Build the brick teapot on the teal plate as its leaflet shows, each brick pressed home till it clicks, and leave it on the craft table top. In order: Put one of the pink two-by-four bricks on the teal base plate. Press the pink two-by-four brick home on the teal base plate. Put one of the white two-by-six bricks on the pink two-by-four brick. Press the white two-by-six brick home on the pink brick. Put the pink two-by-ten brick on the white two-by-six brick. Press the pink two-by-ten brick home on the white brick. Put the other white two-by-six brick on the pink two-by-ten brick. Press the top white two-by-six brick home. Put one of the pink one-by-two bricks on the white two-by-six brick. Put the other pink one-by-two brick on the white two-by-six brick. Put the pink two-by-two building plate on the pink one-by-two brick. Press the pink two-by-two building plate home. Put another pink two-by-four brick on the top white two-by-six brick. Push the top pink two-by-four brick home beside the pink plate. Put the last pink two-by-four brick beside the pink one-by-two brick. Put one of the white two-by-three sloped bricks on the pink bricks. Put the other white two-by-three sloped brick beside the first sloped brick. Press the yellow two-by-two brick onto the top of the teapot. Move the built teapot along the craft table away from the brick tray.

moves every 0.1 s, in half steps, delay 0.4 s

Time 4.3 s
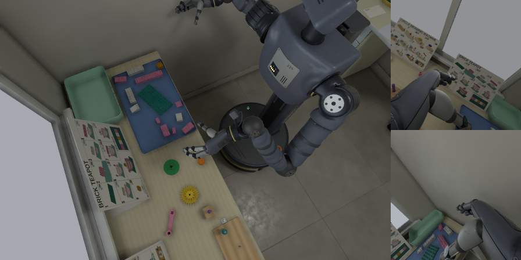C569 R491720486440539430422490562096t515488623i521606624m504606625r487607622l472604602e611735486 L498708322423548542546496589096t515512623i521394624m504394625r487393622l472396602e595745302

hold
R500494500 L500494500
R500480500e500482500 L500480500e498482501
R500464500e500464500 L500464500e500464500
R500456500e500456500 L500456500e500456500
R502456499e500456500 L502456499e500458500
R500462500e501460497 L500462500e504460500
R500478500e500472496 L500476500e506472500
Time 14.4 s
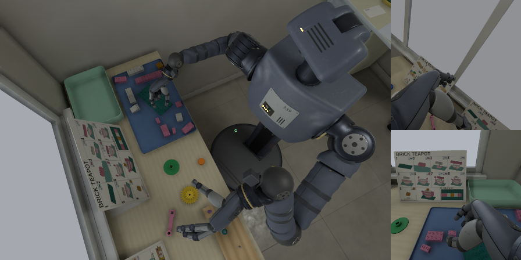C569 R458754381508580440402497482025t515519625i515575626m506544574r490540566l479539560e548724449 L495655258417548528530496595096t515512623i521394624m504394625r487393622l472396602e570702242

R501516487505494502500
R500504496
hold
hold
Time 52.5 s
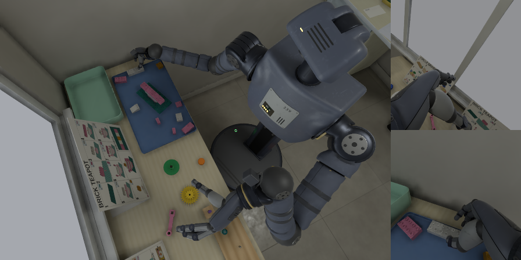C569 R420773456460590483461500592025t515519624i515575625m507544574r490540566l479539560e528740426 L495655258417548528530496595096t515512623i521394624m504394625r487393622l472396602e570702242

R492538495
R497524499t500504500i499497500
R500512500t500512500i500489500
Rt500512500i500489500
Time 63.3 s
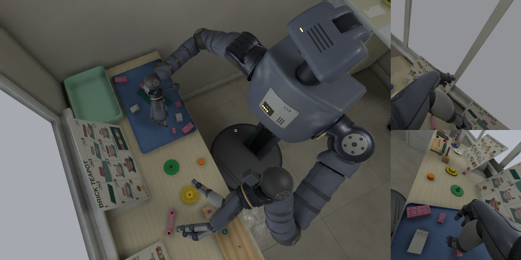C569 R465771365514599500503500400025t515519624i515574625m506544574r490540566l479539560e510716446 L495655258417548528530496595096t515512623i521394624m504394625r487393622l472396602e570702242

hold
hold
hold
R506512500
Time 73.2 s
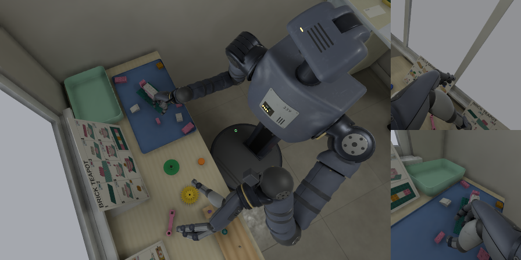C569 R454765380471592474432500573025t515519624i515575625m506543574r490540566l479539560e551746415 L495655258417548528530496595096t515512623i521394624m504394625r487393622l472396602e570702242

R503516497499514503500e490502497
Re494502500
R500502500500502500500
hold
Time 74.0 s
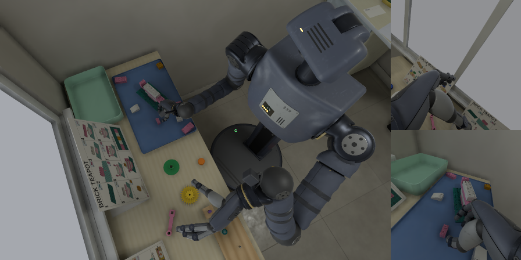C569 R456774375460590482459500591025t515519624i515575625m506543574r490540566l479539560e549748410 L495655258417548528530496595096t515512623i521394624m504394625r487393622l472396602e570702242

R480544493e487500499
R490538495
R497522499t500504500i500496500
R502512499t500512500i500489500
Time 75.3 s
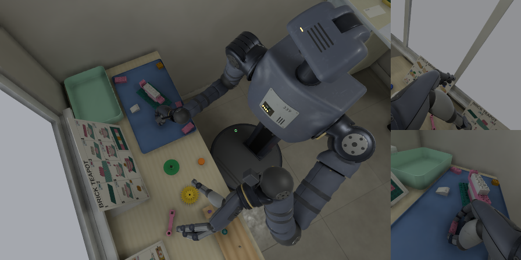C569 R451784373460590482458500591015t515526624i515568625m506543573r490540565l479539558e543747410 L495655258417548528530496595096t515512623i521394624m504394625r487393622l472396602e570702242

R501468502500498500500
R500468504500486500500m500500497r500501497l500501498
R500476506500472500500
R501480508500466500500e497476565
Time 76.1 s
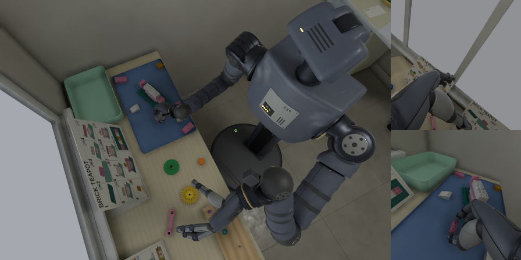C569 R451778374462590478449500586014t515526624i515568625m507543565r490540558l479540553e543746415 L495655258417548528530496595096t515512623i521394624m504394625r487393622l472396602e570702242

R503482518500462500500e492448576
R501484519498464501500e489442573
R501486519498464501500e489438568
R501486519500464500500e487434563
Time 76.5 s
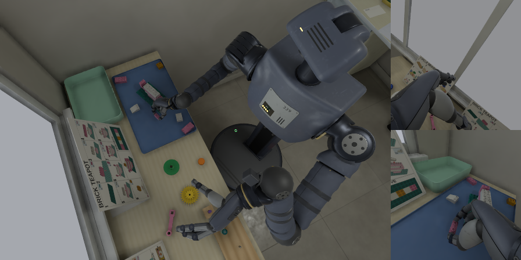C569 R451774376470590468427500569015t515526624i515568625m507544563r490541557l478541552e542739431 L494655258417548528530496595096t515512623i521394624m504394625r487393622l472396602e570702242

R501486519500464500500e482430560
R501486519500464500500e479426557
R501488519500464500500e475420552
R501488519500464500500
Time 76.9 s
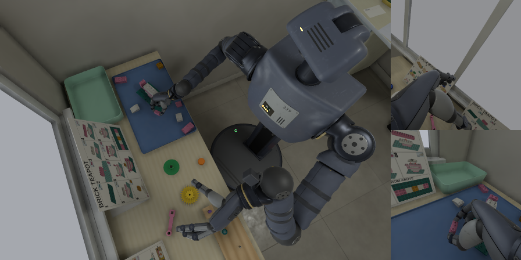C569 R452770380480590461411500545015t515526624i515567625m507545563r490542556l478542551e540726446 L494655258417548528530496595096t515512623i521394624m504394625r487393622l472396602e570702242

R503488520500464500500e473422536
R503488518498464501500e475426529
R501488519498466501500e468424523
R501488519499466498500e471438515
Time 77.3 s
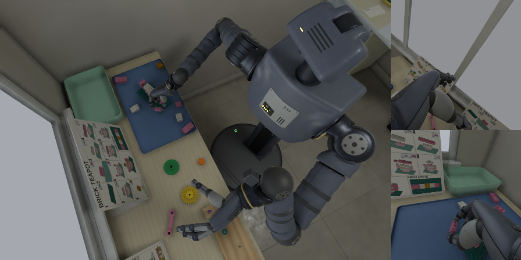C569 R453767384492590457402500519015t515526624i515567625m507545563r490542556l478542551e535710459 L495655258417548528530496595096t515512623i521394624m504394625r487393622l472396602e570702242

R502490516499468498500e489470506
R500492517500468500500e503492503
R503492518500466500500e503498501
R503492518500466500500e504508499
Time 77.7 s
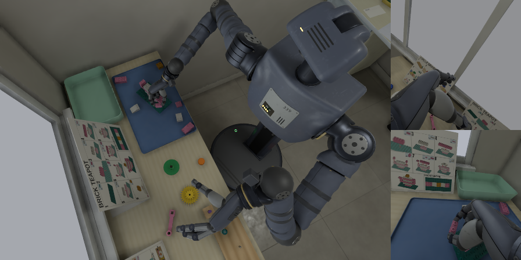C569 R454765388503590456400499491015t515526624i515568625m507545563r490542556l478542551e528692466 L495655258417548528530496595096t515512623i521394624m504394625r487393622l472396602e570702242

R503492518500464500500e509526495
R503494518500462500500e509540490
R504500518498462501500e503544486
R503506514498464501500e496546482
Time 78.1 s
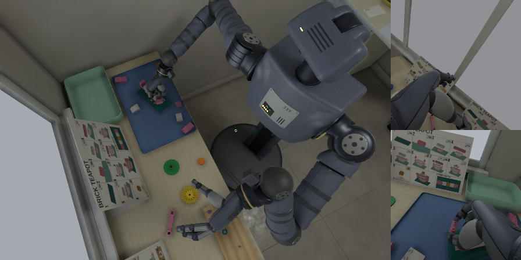C569 R454763391513590458405500470015t515526624i515567625m507545563r490542556l478542551e527688467 L494655258417548528530496595096t515512623i521394624m504394625r487393622l472396602e570702242

R502512510500466500500e485536482
R500516504500474500500
R499518503500486500500
R501514502502494499500
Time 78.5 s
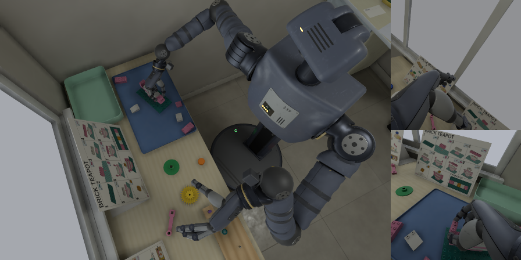C569 R455762396524590463416500445015t515526624i515567625m507545563r490542556l478542551e528696464 L495655258417548528530496595096t515512623i521394624m504394625r487393622l472396602e570702242

hold
hold
R500500500500500500500
hold
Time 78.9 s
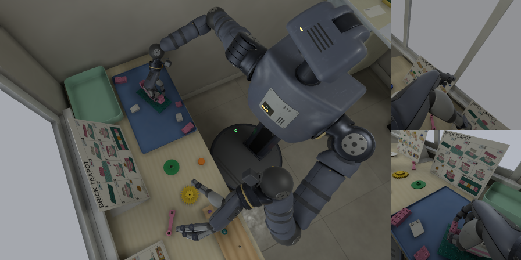C569 R455765398532589469431499428015t515526624i515568625m507545563r490542556l478542551e525702461 L494655258417548528530496595096t515512623i521394624m504394625r487393622l472396602e570702242

hold
R502502499
R502506499
R502508499498502501500
R500508500
R500506500500500500500
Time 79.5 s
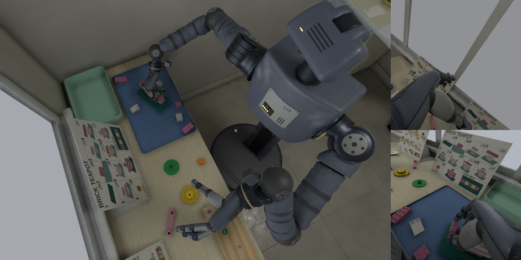C569 R455766398532589469431500427015t515526624i515568625m507545563r490542556l478542551e524702461 L494655258417548528530496595096t515512623i521394624m504394625r487393622l472396602e570702242

R498502501
hold
R499500498
R501500497
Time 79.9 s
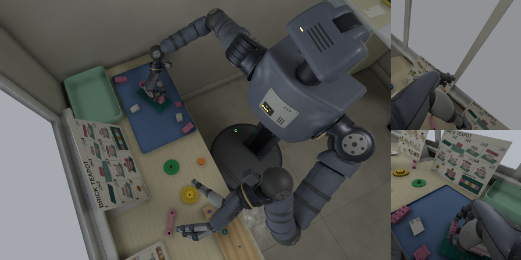C569 R455767398532589468431499428015t515526624i515567625m507545563r490542556l478542551e525703461 L495655258417548528530496595096t515512623i521394624m504394625r487393622l472396602e570702242

R504500499
hold
R501500502
hold
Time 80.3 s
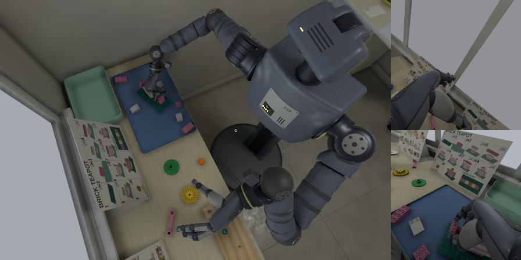C569 R455768398532589469431500428015t515526624i515567625m507545563r490542556l478542551e524703461 L495655258417548528530496595096t515512623i521394624m504394625r487393622l472396602e570702242

R500502500
R500506500
R500508500
R500510500
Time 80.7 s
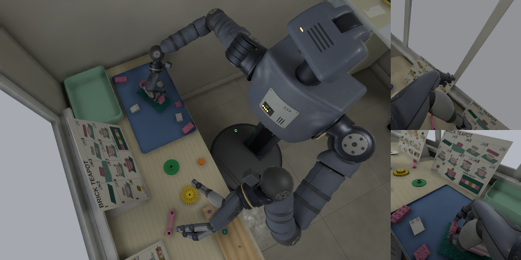C569 R456768398532589469431500428015t515526624i515568625m507545563r490542556l478542551e525703461 L495655258417548528530496595096t515512623i521394624m504394625r487393622l472396602e570702242

R500512500
R500510500
hold
hold
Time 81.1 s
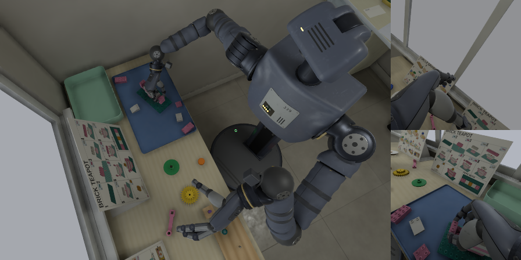C569 R456768398532589469431499428015t516526624i516567625m507545563r490542556l478542551e525703461 L495655258417548528530496595096t515512623i521394624m504394625r487393622l472396602e570702242

Rt500514497r500501500
R500502500t500507499i501494499
R500498500t500499500i500501500r500499500
R500498500t500499500i500502500r500499500
R500496500t500498500i500503500
R500488500t500497500i500503500
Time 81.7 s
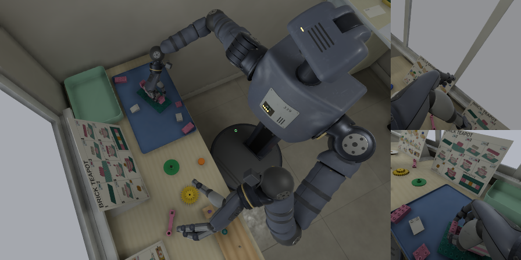C569 R455769398532589469431499428016t516526624i516567625m507545563r490542556l478542551e524703460 L495655258417548528530496595096t515512623i521394624m504394625r487393622l472396602e570702242

R500478500
R500474500t500497500i500502500m500499503r500499502l500499502
R502476499i500502500m500498507r500499504l500499503
R500486500t500498500m500498507l501498506
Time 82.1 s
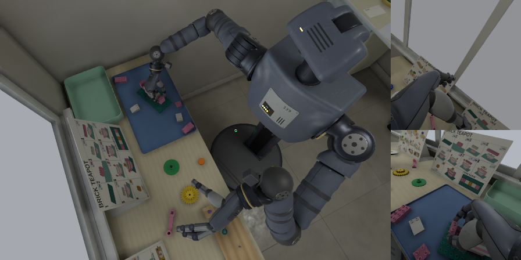C569 R455768398532589469431500428019t516524624i516570625m507545563r490541556l478542551e525703461 L494655258417548528530496595096t515512623i521394624m504394625r487393622l472396602e570702242

R500496500i500502500m500500506r500500506l501499504
Rm500500505l500500503
Rr500500504l500500502
Rr500500501
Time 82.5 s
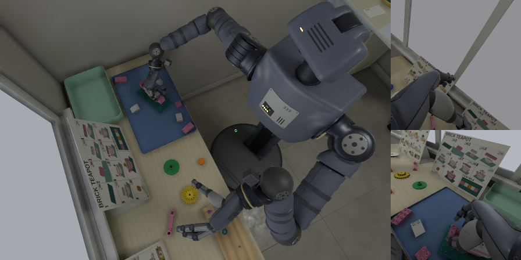C569 R456763398532589469431500428023t515520624i516573625m507543568r490540559l478541553e525701462 L495655258417548528530496595096t515512623i521394624m504394625r487393622l472396602e570702242

Rt499496501i499505501
Rt499487502i499515502
Rt500477501i500523501r500500501l501499501
Rt501475498i501522498
Rt501482497i501515497
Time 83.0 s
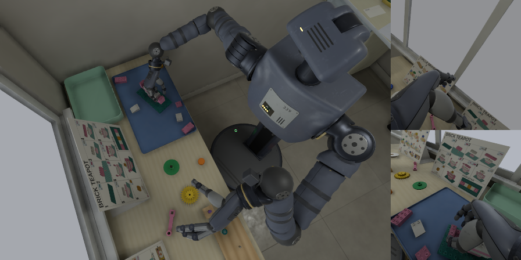C569 R455763398532589469431500428024t515519624i516574625m507543574r490540565l478540558e525701462 L494655258417548528530496595096t515512623i521394624m504394625r487393622l472396602e570702242

Rr500500501l500500501
hold
hold
R502496499500506500500t500503501i500496501
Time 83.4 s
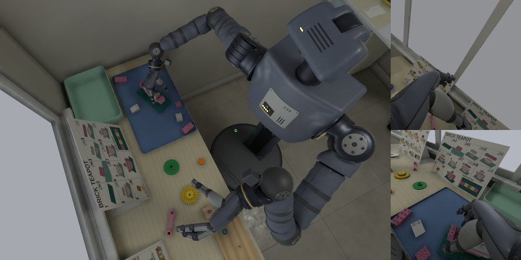C569 R455763398532589469431500428059t515497625i515598626m507543574r490540565l479539559e525701462 L494655258417548528530496595096t515512623i521394624m504394625r487393622l472396602e570702242

R503492501503514501500t500511501i500488501
R510486503503522503500i499488500e542510503
R515484501503530503500t499511499i499492498e561524498
R522488502503534503500t500509495i500491488e569532491
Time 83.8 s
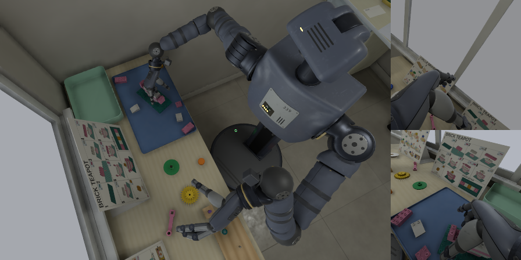C569 R455763398532589469431500428070t515488623i516604624m507543574r490540566l479539560e525701462 L494655258417548528530496595096t515512623i521394624m504394625r487393622l472396602e570702242

R524494502505536502500t500511489i501488483e575542483
R524500502505536502500t501512484i502490485e577552471
R526504501505536502500t501511487i501498493e572544469
R526506501505536502500t500505492i500497498e565528473
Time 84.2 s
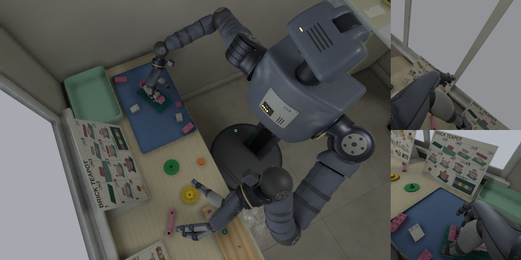C569 R456761398527590466422500437053t516499624i515591625m507543574r490540566l479539560e534703462 L494655258417548528530496595096t515512623i521394624m504394625r487393622l472396602e570702242

R524506502507536502500t500503498e558524474
R524508502507536502500i500496500e556528466
R523510500506534500500t500504500i501495499m500500499r500500498l500500498e557536457
R523510500506534500500t500501500i500501500m500500501r500500499l501500500e553538448
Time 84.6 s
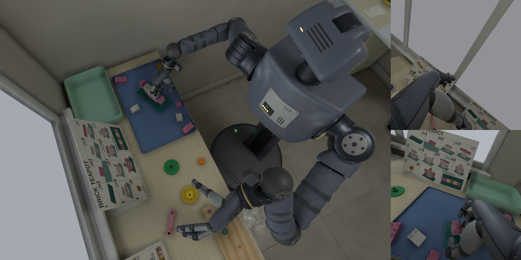C569 R462760399514592464407500464030t516516609i517577608m507543574r490540566l479539560e551713457 L494655258417548528530496595096t515512623i521394624m504394625r487393622l472396602e570702242

R523510500506536500500i500502500r500500501e551538442
R523512500506536500500r500500501l500500501e546532446
R523512500506536500500e539526451
R522514500506536498500e530518461
